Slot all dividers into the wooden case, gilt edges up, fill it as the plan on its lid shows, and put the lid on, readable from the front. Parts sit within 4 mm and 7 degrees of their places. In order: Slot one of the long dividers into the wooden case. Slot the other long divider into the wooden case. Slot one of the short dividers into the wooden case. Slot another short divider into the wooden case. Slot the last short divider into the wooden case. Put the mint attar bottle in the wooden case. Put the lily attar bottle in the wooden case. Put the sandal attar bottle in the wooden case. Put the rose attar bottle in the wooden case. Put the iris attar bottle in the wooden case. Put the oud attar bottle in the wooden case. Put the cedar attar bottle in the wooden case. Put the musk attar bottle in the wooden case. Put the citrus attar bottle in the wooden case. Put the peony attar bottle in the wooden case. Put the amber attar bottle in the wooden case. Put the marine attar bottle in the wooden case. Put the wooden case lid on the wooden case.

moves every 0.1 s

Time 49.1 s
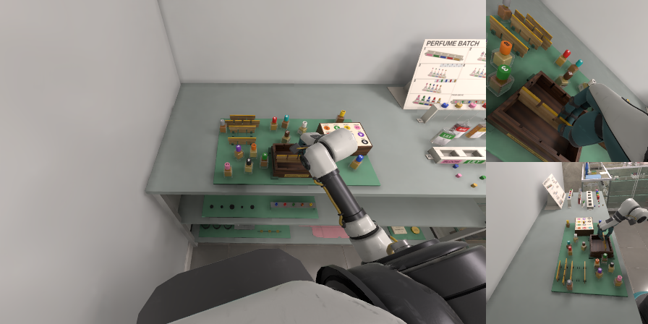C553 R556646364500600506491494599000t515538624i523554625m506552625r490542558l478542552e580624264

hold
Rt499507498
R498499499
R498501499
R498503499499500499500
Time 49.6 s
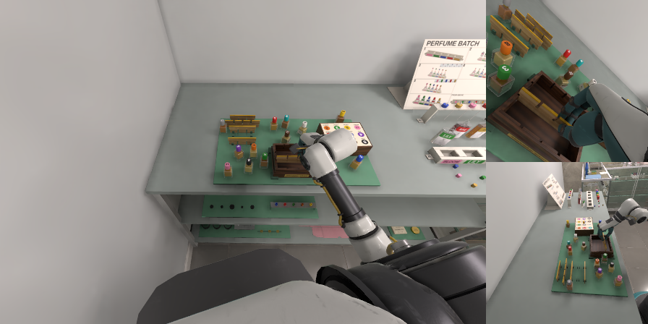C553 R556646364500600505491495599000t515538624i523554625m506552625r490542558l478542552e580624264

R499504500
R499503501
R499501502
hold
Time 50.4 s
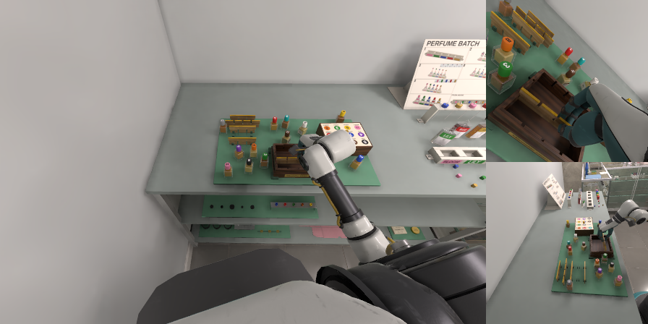C554 R556648363501600505491496600000t515538624i523554625m506552625r490542558l478542552e580625263

R497500500
R497500502
R498499503
R500499502
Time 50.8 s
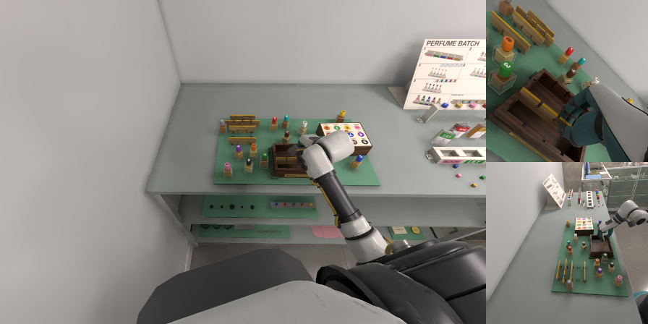C553 R556648364501600504491496600000t514538624i523554625m506552625r490542558l478542552e578625264

R500500500
R500500498
hold
R499499499
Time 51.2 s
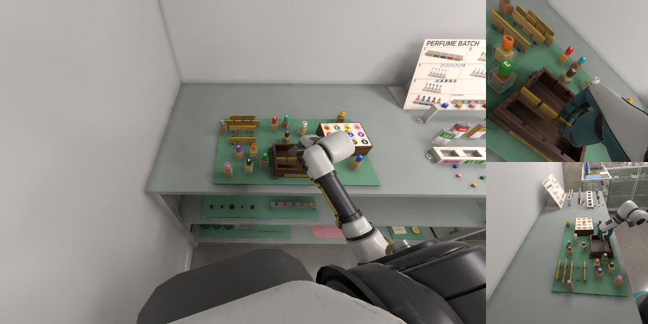C553 R556648363501600504491496600000t514538624i523554625m506552625r490542558l478542552e579625263

hold
hold
R498502500
R498506500
R499508500
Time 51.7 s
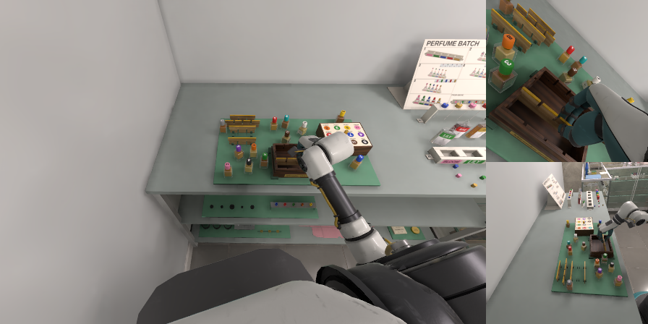C553 R556650364501600504491496600000t514538624i523554625m506552625r490542558l478542552e578625263

R499507499
R498504499
R498501500
R499499500
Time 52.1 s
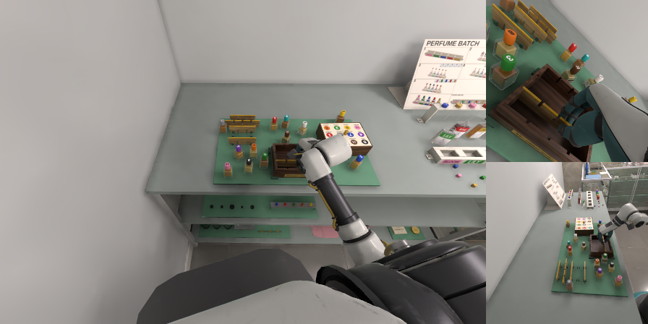C553 R556652363501600504491496600000t514538624i523554625m506552625r490542558l478542552e577626262

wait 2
Rt500504499i500499499m500498499
Rt499500500i500499500m500499500
Rt500498500i500502500m500502500
Rt500496500i500504500m500504500
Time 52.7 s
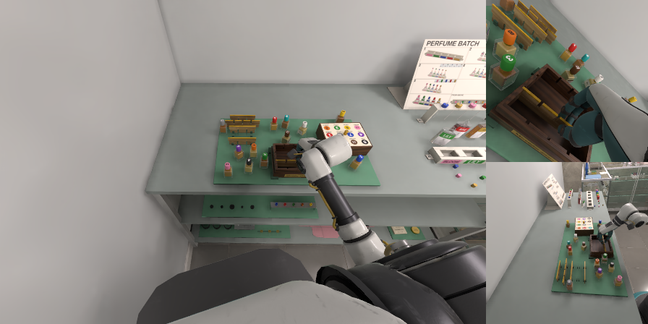C553 R556652363501600505491496600002t514536625i524555625m506553626r490542558l478542552e577626262

Rt500496500i500505500m500505500
Ri500504500m500506500r500500501l500499501
Rt501499500r500499504l500498504
Ri500501500m500503500l500500503
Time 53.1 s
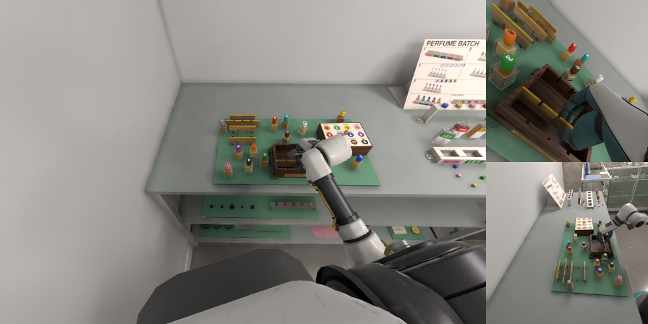C553 R556652363501600504491496600012t514533625i524560625m506559625r490541559l478540554e577626262

R499494500r500500504l500500503
R499487500r500501503l500500503
R499476500r500500502l500500502
R499467500499500500500r500500502l500500502
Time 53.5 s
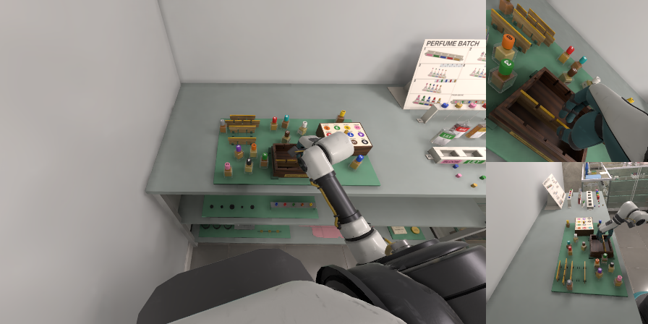C553 R556648363501600505491496600012t515533624i524560625m506561625r490542564l478540557e579625264

R499458500
R499453500498500500500r500499502l501499502
R499450500498499500500
R498450500497500500500
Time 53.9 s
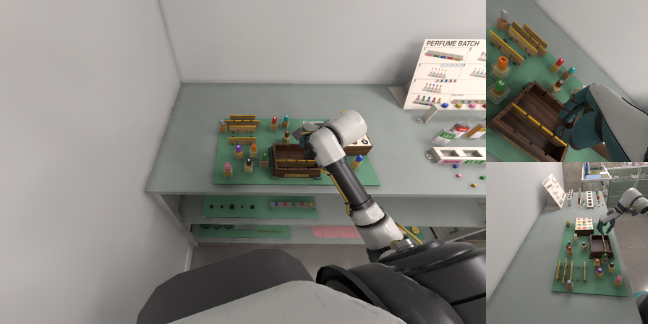C553 R556631364501600503491497600012t515533624i524560625m506561625r490540566l479539560e585619271

R498456500
R498465500498500501500
R499476500
hold
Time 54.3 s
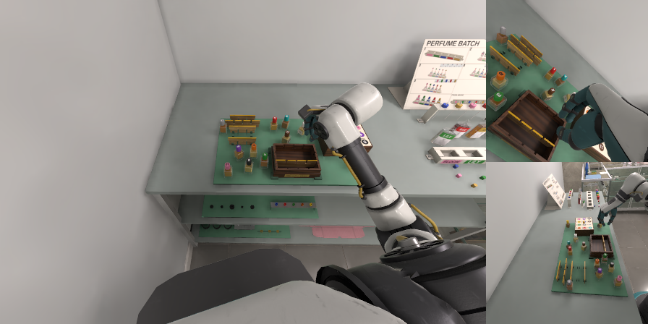C554 R556617363500600500491500600012t515533624i524560625m506561625r490540566l479539560e589613279

hold
hold
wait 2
R498499500
hold
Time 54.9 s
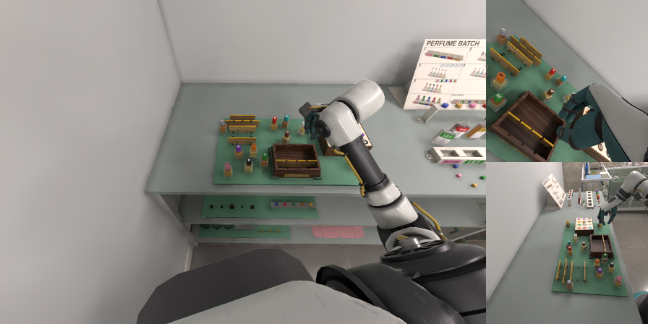C554 R556616363500600500491500600012t515533624i524560625m506561625r490540566l479539560e589612280

hold
R498498500
hold
hold
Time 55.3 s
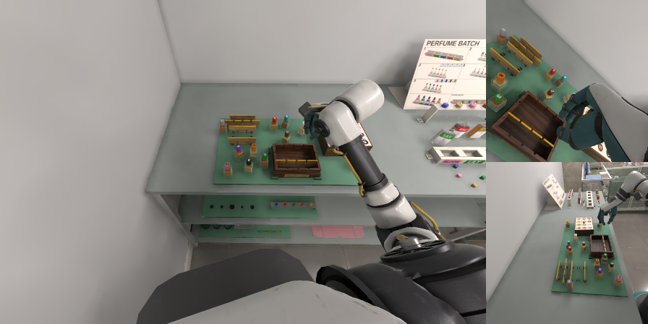C554 R556616364500600500491500600012t515533624i524560625m506561625r490540566l479539560e589613280

hold
R498504499e503503499
R498512499e504511499
R498522499e505519499
R499527500e506523499
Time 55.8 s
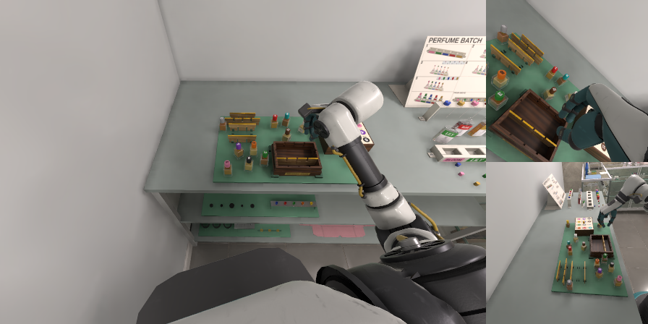C554 R556617363500600500491500600012t515533624i524560625m506561625r490540566l479539560e589613279

R499528500e506523498
R499524500e507520499
R499520500e508518500
R499516500e510515502
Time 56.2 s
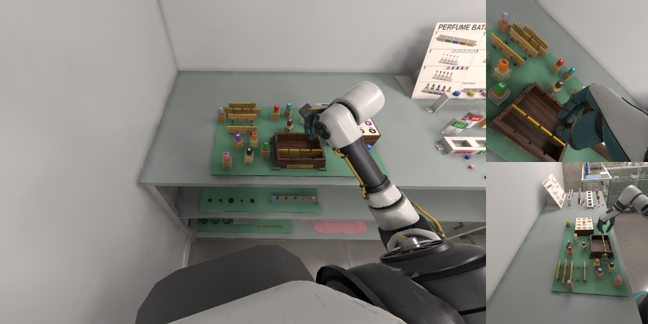C555 R557618361500600500491500600012t515533624i524560625m506561625r490540566l479539560e591612277

R498509499e511509504
R498501499
hold
hold
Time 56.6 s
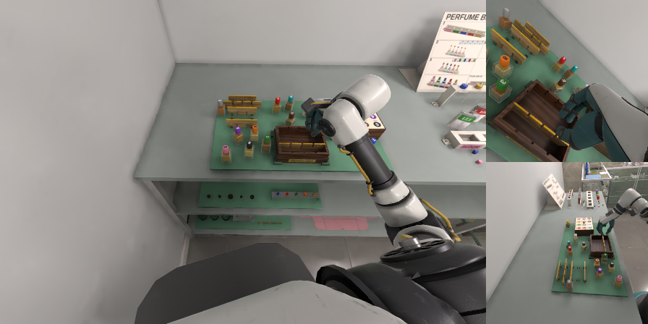C555 R557615360500600500491500600012t515533624i524560625m506561625r490540566l479539560e594609277

hold
hold
R493499508500501500500
R485498517500502500500
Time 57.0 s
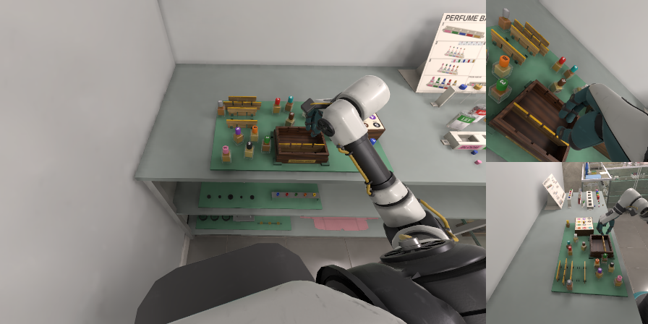C555 R556615361500600500491500600012t515533624i524560625m506561625r490540566l479539560e591611278

R474500527500502500500
R467503534500502499500
R462506538500502499500
R461507540500502499500
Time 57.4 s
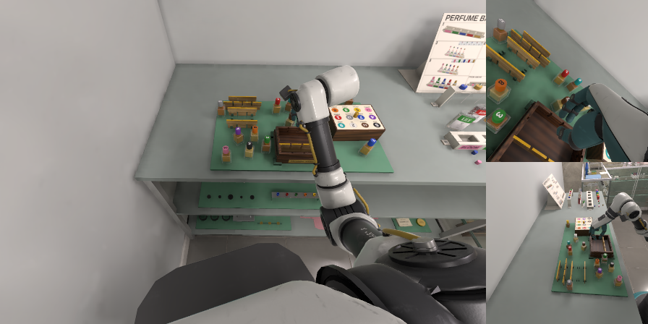C555 R545616373499600500494500600012t515533624i524560625m506561625r490540566l479539560e559620290

R461508541
R462508541501502499500
R463509541501502499500
R462510541501502499500
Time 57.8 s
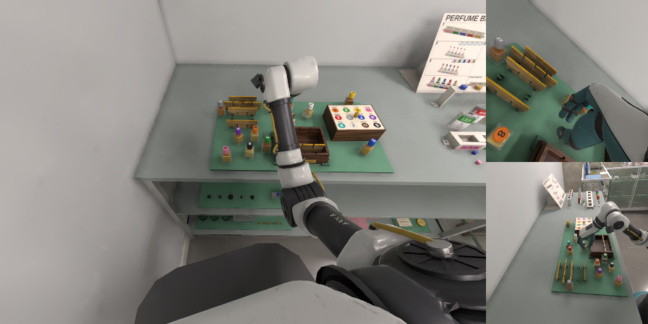C555 R531620390500600499496501600012t515533624i524560625m506561625r490540566l479539560e537615300

R462511542501502500500
R462511541501503500500
R465511539501503500500
R467512536
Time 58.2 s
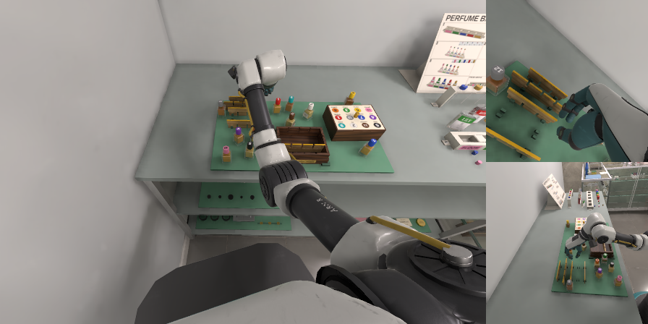C555 R516625406500600499499501600012t515533624i524560625m506561625r490540566l479539560e524603308

R474512529501502500500
R481511522501503500500
R491506512
R497502504
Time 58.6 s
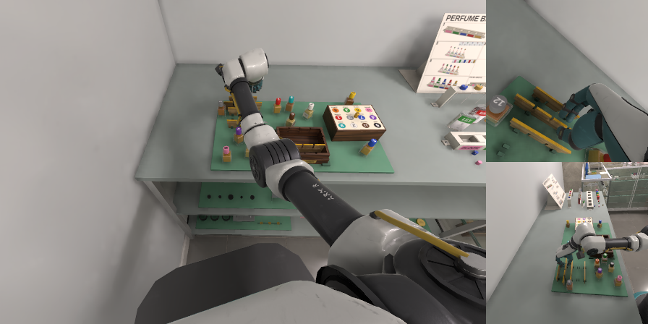C555 R508629415501600499502501600013t515533624i524560625m506561625r490540566l479539560e520593314

hold
hold
R500498499501500500500
hold
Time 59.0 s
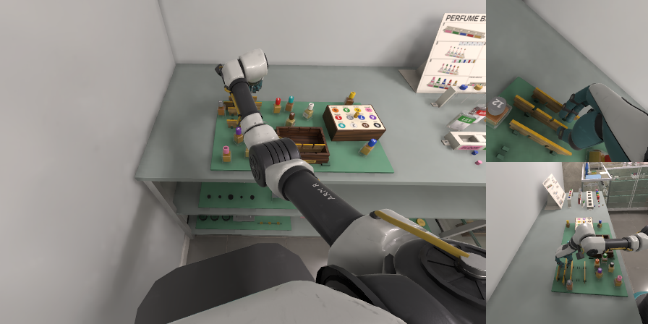C555 R508629416500600500502500600013t515533624i524560625m506561625r490540566l479539560e519593314

hold
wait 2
R500498497
hold
R500498497
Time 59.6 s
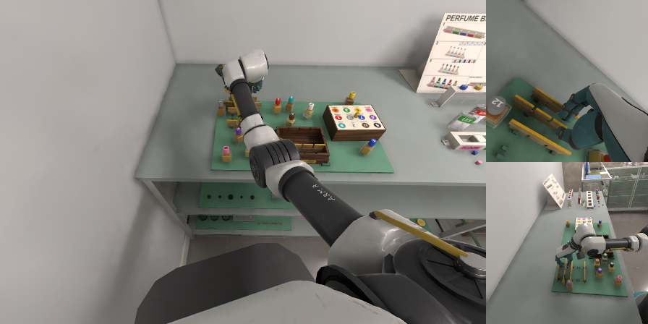C555 R508629416500600500502500600013t515533624i524560625m506561625r490540566l479539560e520594313

hold
hold
hold
R499503499
R499508499
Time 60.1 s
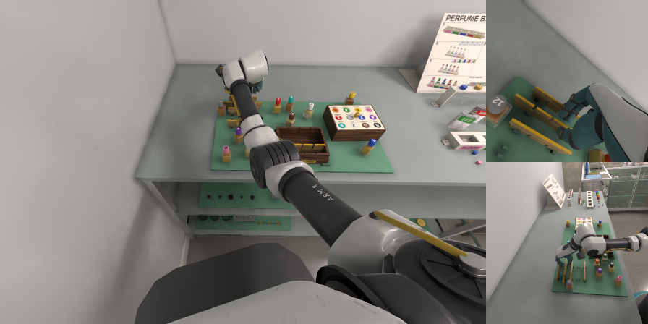C555 R508630416500600500502500600013t515533624i524560625m506561625r490540566l479539560e520594313

R499511499
R500510499
R500506499
hold
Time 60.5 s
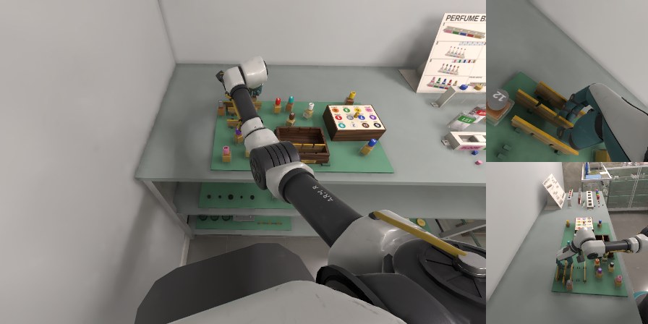C555 R508634416500600500502500600012t515533624i524560625m506561625r490540566l479539560e520595313

hold
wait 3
R499497499
hold
hold
